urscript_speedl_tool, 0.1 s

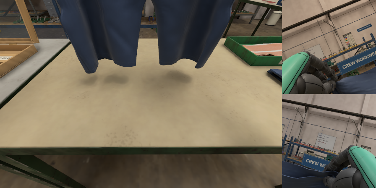R 169 -234 395, -52 57 64, 0 -75 66, 0, tips 14 45 123, 22 55 126, 4 55 126, -12 47 121, -27 49 110. L -160 -237 389, 34 62 70, -1 75 -66, 0, tips 17 -46 122, 26 -56 126, 4 -52 125, -12 -48 122, -27 -50 109. Base. Head 0 24. Camera 304, 0 69 72, 100 0 0

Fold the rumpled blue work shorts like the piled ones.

speedl(in_tool([0.000, 0.000, 0.000, 0.00, 0.00, 0.00]), a=5) # right
rq_move(255) # right
set_thumb([0.000, 0.000, 0.000]) # right
set_index([0.000, 0.000, 0.000]) # right
set_middle([0.000, 0.000, 0.000]) # right
set_ring([0.000, 0.000, 0.000]) # right
set_little([0.000, 0.000, 0.000]) # right
speedl(in_tool([0.000, 0.000, 0.000, 0.00, 0.00, 0.00]), a=5) # left
rq_move(255) # left
set_thumb([0.000, 0.000, 0.000]) # left
set_index([0.000, 0.000, 0.000]) # left
set_middle([0.000, 0.000, 0.000]) # left
set_ring([0.000, 0.000, 0.000]) # left
set_little([0.000, 0.000, 0.000]) # left
set_base([0.000, 0.000, 0.00])
set_head([0.00, 0.00])
